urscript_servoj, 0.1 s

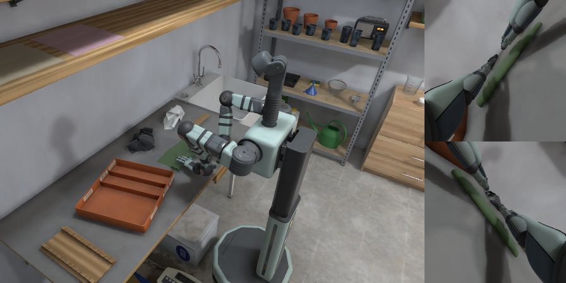R joints 95 -1 29 115 44 80 15, 460 -70 845, 44 8 -90, 88 17 44, 25, tips 47 87 62, 23 121 81, 4 129 86, -15 121 82. L joints 98 -3 25 116 34 78 10, 458 66 846, 41 -9 -91, -89 19 -42, 25, tips 46 -87 62, 23 -120 81, 3 -129 86, -15 -122 81. Torso joints 788. Base. Camera -281 1060 2039, 40 -67 -62, -85 -53 3
servoj([1.6581, -0.0187, 0.5062, 2.0060, 0.7668, 1.3954, 0.2540]) # right
rq_move(176) # right
set_thumb([0.047, 0.087, 0.062]) # right
set_index([0.023, 0.121, 0.081]) # right
set_middle([0.004, 0.129, 0.086]) # right
set_ring([-0.015, 0.121, 0.082]) # right
servoj([1.7105, -0.0585, 0.4404, 2.0253, 0.5993, 1.3562, 0.1659]) # left
rq_move(177) # left
set_thumb([0.046, -0.087, 0.062]) # left
set_index([0.023, -0.120, 0.081]) # left
set_middle([0.003, -0.129, 0.086]) # left
set_ring([-0.015, -0.122, 0.081]) # left
set_torso([0.788])
set_base([0.000, 0.000, 0.0000])

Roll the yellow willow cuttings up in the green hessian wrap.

servoj([1.6515, -0.0442, 0.4815, 1.9832, 0.7467, 1.3862, 0.2653]) # right
rq_move(177) # right
set_thumb([0.046, 0.087, 0.062]) # right
set_index([0.023, 0.120, 0.081]) # right
set_middle([0.004, 0.129, 0.085]) # right
set_ring([-0.015, 0.122, 0.082]) # right
servoj([1.7020, -0.0886, 0.4080, 1.9995, 0.5742, 1.3463, 0.1796]) # left
rq_move(176) # left
set_thumb([0.047, -0.087, 0.062]) # left
set_index([0.022, -0.120, 0.082]) # left
set_middle([0.003, -0.128, 0.086]) # left
set_base([0.000, 0.000, 0.0001])
